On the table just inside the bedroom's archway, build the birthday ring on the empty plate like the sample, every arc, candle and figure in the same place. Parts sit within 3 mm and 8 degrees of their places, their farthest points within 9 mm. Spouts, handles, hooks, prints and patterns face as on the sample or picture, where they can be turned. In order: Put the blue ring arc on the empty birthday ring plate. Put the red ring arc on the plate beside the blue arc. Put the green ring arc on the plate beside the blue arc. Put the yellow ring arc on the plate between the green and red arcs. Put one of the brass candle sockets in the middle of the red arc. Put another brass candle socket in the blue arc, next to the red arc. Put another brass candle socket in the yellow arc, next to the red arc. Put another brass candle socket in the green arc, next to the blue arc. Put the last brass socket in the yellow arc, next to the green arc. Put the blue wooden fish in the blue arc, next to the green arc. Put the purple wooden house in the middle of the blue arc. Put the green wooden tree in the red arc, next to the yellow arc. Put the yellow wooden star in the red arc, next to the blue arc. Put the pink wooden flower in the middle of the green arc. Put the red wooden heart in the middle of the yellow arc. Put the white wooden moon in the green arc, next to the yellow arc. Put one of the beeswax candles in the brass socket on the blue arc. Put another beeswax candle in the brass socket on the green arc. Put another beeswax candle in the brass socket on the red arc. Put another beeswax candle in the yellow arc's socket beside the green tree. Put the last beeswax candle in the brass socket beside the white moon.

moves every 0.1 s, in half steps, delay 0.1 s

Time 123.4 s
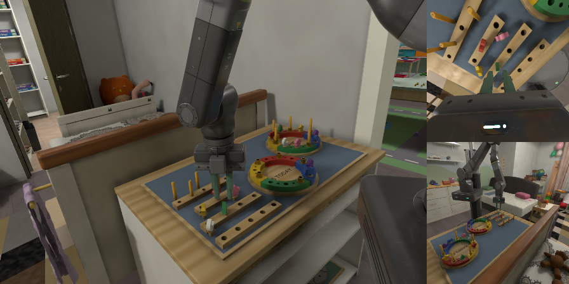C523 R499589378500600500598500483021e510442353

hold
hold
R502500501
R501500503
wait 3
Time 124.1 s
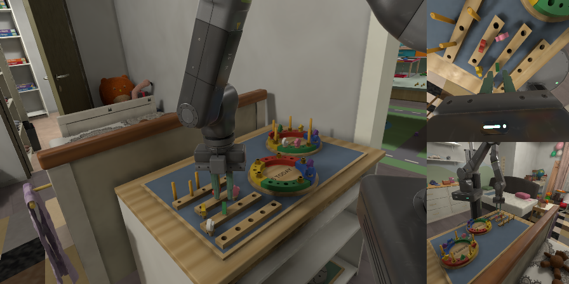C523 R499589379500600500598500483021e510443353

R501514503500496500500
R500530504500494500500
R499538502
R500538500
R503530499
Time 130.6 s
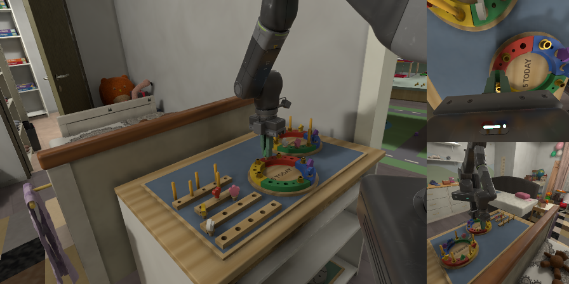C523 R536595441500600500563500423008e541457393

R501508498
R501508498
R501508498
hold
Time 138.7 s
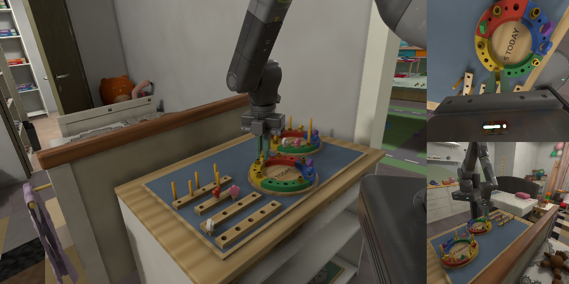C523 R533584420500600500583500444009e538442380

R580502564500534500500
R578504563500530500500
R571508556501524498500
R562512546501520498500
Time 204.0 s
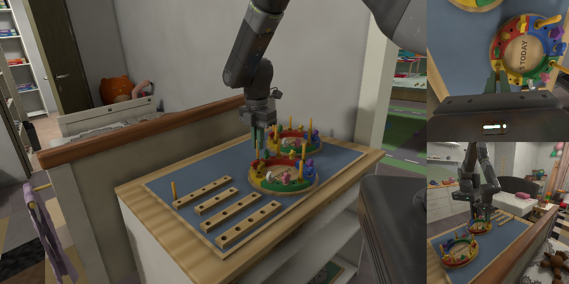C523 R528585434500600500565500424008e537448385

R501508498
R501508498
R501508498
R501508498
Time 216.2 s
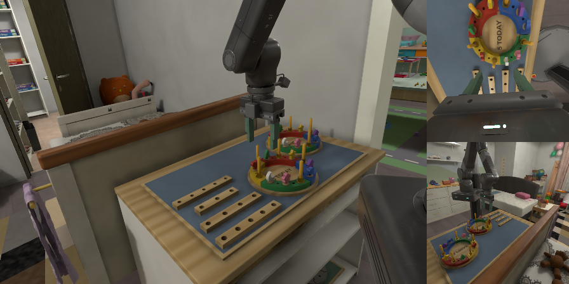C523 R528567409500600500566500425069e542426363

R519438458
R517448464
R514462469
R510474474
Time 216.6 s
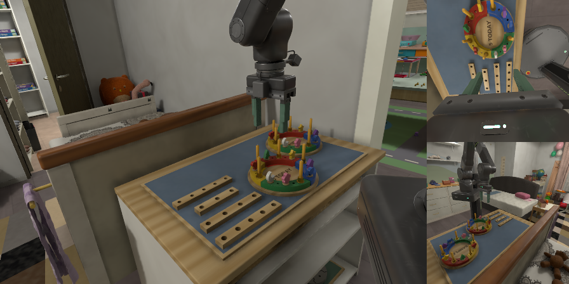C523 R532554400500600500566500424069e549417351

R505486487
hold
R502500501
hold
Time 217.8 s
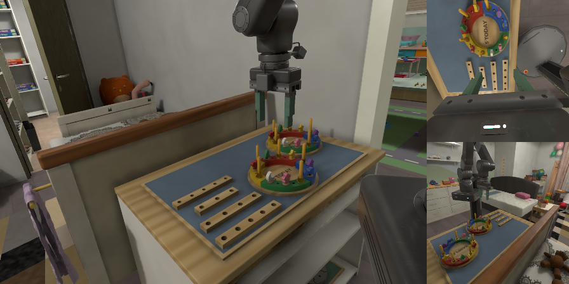C523 R533552398500600500566500425069e550416349

done
